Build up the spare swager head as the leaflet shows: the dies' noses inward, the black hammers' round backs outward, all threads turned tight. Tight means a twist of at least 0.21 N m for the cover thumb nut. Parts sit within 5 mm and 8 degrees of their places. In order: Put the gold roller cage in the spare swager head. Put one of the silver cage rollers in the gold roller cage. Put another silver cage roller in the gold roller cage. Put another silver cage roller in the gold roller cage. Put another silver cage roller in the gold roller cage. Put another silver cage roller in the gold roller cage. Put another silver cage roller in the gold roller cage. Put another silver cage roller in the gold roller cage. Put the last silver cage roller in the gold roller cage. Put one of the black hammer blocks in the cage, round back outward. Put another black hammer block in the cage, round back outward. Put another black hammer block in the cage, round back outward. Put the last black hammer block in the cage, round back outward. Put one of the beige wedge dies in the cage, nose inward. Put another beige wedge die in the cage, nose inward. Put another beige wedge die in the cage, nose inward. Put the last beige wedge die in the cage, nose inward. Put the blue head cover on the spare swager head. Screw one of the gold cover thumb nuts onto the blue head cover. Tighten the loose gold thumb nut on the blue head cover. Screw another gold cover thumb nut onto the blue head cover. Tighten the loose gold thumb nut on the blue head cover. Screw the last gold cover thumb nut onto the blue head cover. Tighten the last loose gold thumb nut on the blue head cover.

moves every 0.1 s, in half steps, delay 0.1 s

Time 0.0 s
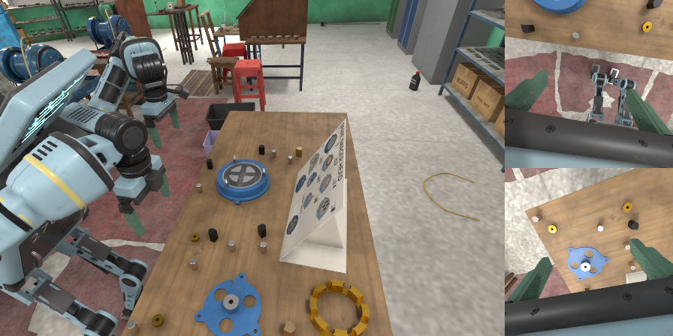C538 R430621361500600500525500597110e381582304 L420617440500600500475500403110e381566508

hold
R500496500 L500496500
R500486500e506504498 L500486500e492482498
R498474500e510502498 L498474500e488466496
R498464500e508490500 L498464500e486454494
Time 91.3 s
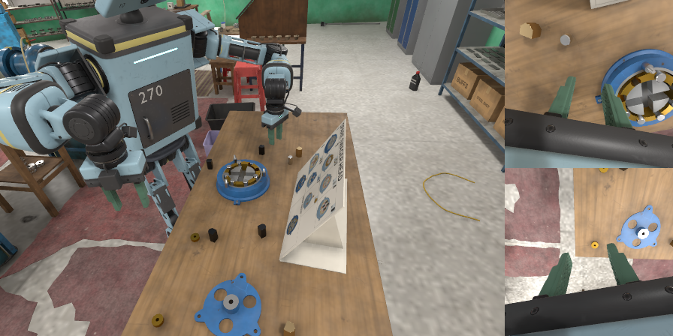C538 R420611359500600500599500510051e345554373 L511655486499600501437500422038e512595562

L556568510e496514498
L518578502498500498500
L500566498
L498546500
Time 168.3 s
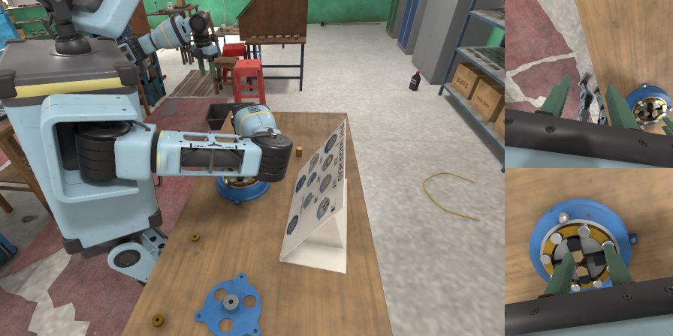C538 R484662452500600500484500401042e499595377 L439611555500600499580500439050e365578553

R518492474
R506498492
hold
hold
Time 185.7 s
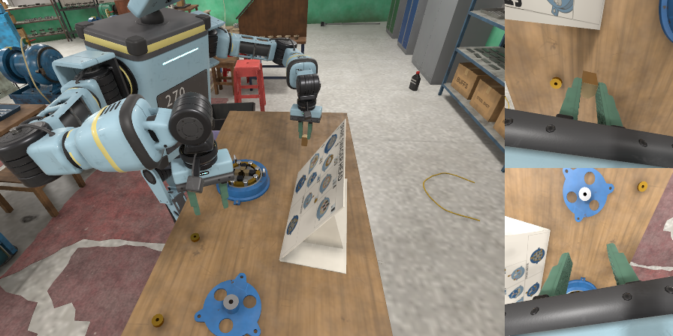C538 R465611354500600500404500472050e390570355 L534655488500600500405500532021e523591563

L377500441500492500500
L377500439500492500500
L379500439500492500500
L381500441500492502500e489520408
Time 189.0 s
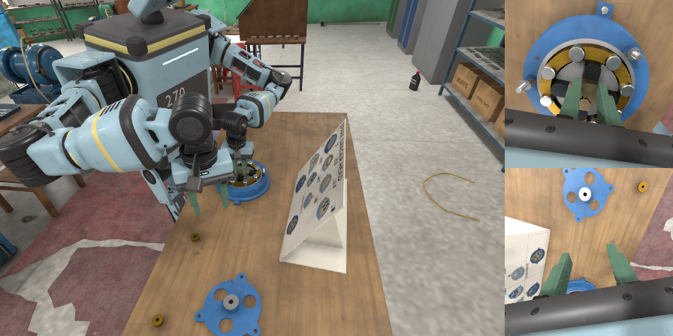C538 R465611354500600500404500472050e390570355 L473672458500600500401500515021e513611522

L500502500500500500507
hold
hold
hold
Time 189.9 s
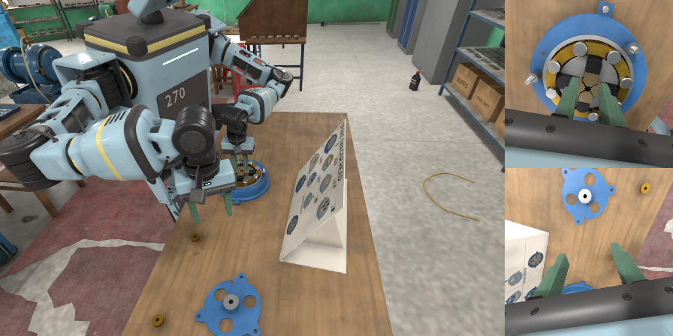C538 R466619352500600500404500472060e390572355 L474665459500600500401500515028e514610523

R512602474500494500500 L583434561
R510602474498494500500 L591440567
R508602472498496500500e514530504 L593442569
R510602472500496498500e518530506 L593442569
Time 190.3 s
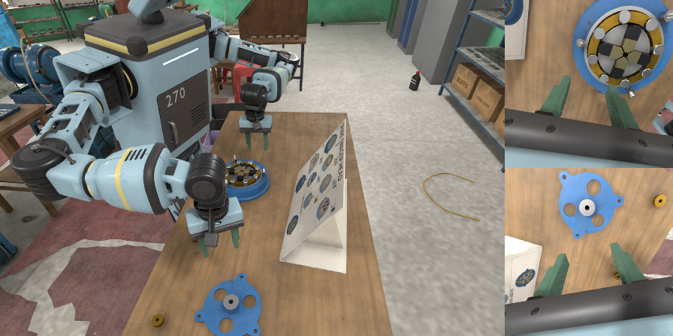C538 R468641346499600500405499468060e392580355 L493651472500600499401500514050e522599540

R510602472500496498500 L593444567502498500500
R510602472500496498500 L595444569
R508594476500496500500 L593444569
R508584478498496500500 L593442569
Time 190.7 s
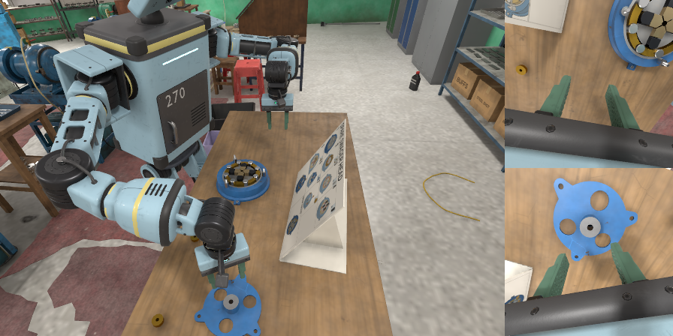C538 R470663340500600500406500465060e397587357 L513639487500600500401500513050e524589560

R506564482498496498500 L593442569500498500500
R504542488 L593444569
R502518494 L593444567e486464548
L591444567
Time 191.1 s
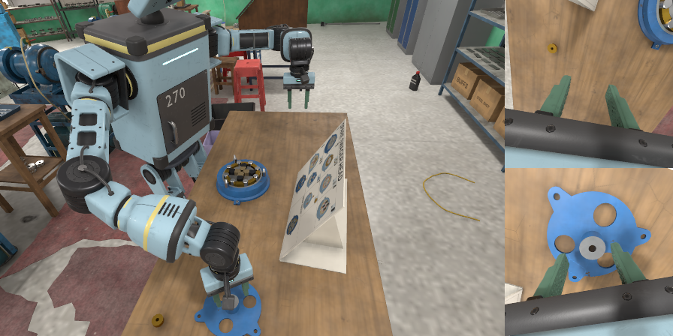C538 R471675336500600500407500463060e402594359 L534626502500600499401500513050e521581576

R500500500 L589446565502498500500
L583450561
L570456551
L554466540500500500500
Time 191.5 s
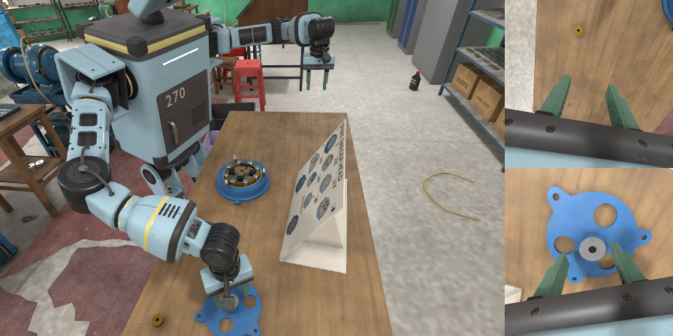C538 R471675336500600500407500463060e402594360 L552615516500600500401500512050e519575582

L530482520
hold
L500500500
hold
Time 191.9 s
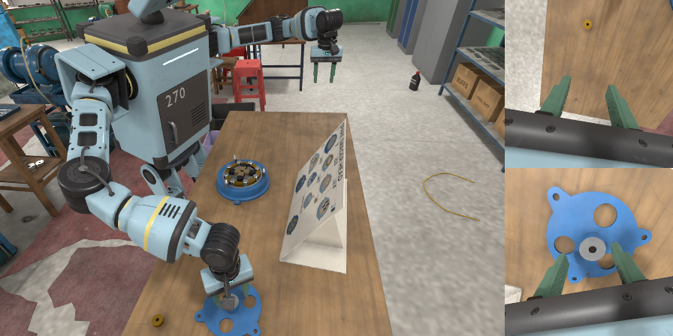C538 R471676336500600500407500463060e402594359 L558611520500600500401500512050e519574583

R500500500500498500500
R496508500
R492520498502498500500
R492538498
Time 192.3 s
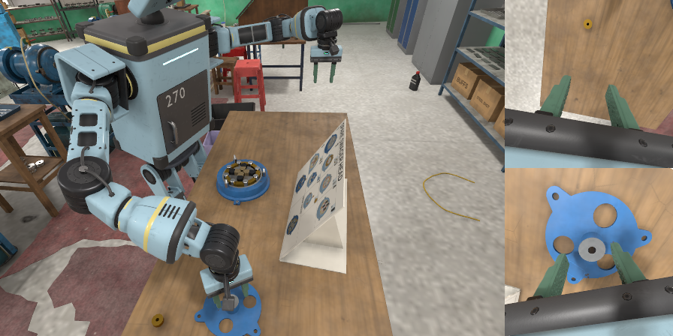C538 R470677336500600500407500462060e402595360 L558611520500600500401500512050e519574583

R496548500
R500534502
R502512502
R500500500
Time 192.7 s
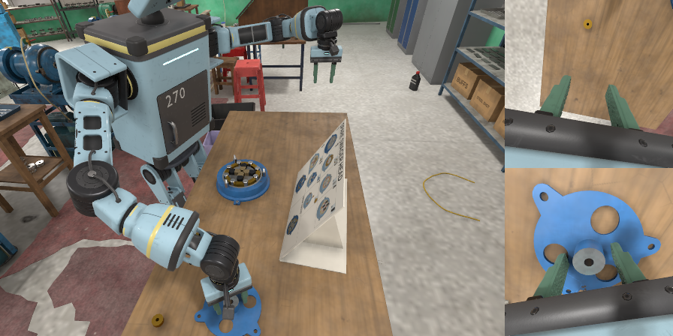C538 R469684336500600501408500462060e404599361 L558611520500600500401500512050e519574583

R498500500500500500460
R500500500500500500460
R500500500500500500460
R500500500500500500461
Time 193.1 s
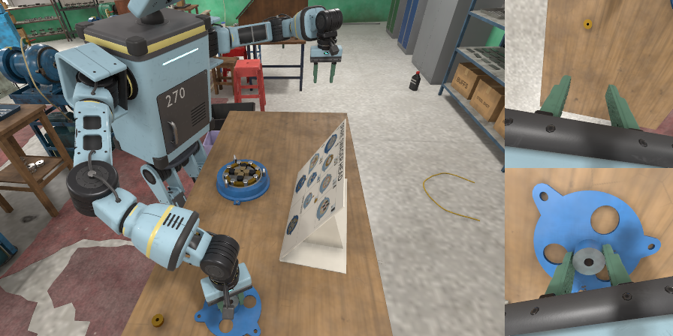C538 R469684336500600500408500462039e404599361 L558611520500600500401500512050e519574583

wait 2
R500482500
R500460500
R504422498
R502394506500498500500
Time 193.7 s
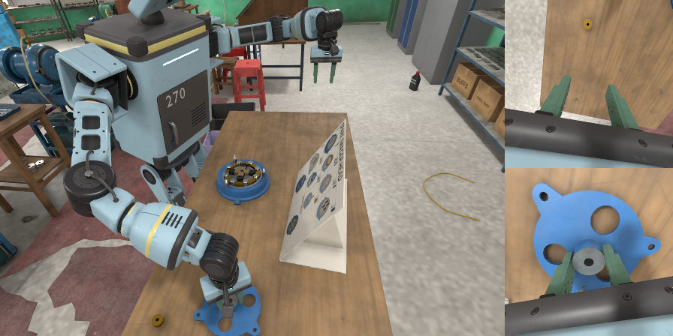C538 R469681336500600501408500462039e402597360 L558611520500600500401500512050e519574583

R502398534498494500500
R503418570500490500500e476462488
R505450604502486500500e484476492
R505474620500484500500e496490498
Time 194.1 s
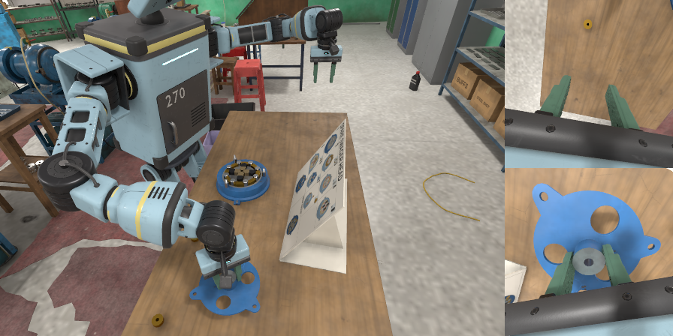C538 R469662344500600500409500458039e397588357 L558611520500600500401500512050e519574583

R503492630500482502500e508502502
R507488630500482500500e518502504
R505490630502484500500e528506506
R505490630502484500500e536508510
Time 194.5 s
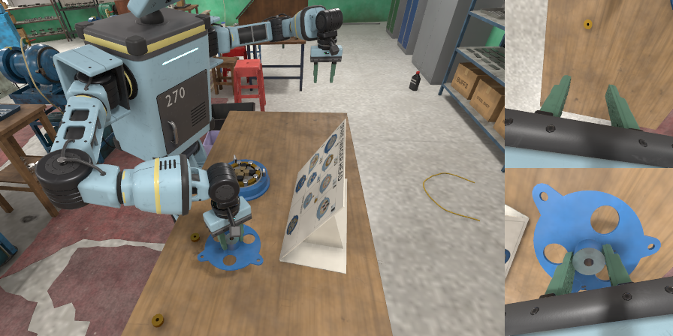C538 R471659370500600499415499447039e398588357 L558611520500600500401500512050e519574583

R505488628500484500500e546508514
R505490628500482500500e556510520
R505492630502482500500e564514525
R505490630502484500500e570514531
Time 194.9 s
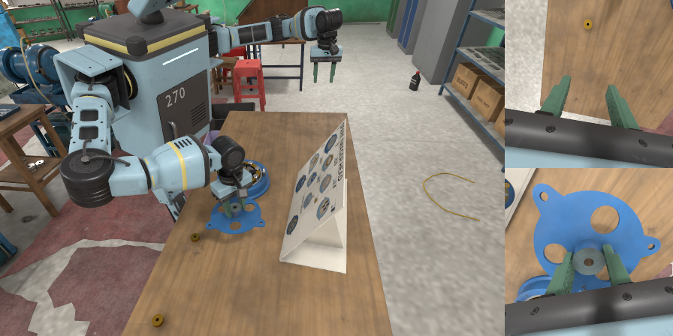C538 R472658398499600499422499437039e408590360 L558611520500600500401500512050e519574583

R503490628500484500500e576516539
R503492630502484500500e580516549
R505490630502482500500e583516557
R505490628500482500500e583516567
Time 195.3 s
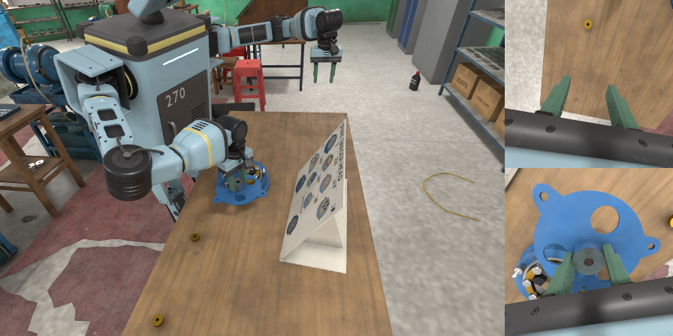C538 R473658426499600500431500428039e424594369 L558611520500600500401500512050e519574583

R503494624500484500500e579516573
R503496616502484500500e571514575
R501510590502484500500e551516564
R501520560500484498500e530516546
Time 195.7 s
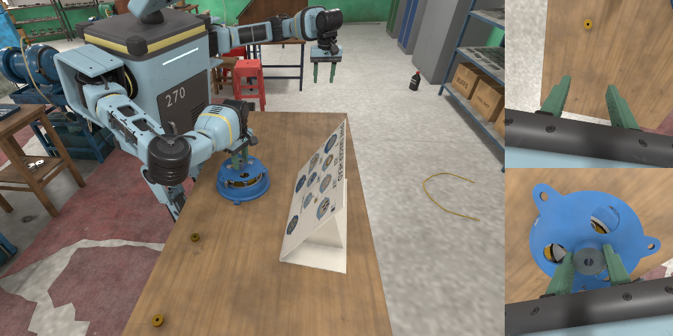C538 R475657453499600500441500420039e441598385 L558612520500600500401500512050e519574583

R502520528500488498500e512512524
R500516506e502508508
R500506498e498502500
Re500498498
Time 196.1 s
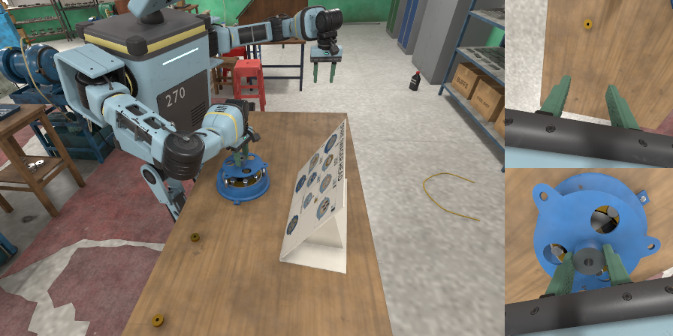C538 R475662461500600500448500415039e445601391 L558611520500600500401500512050e519574583

hold
hold
hold
R496498500502498502500
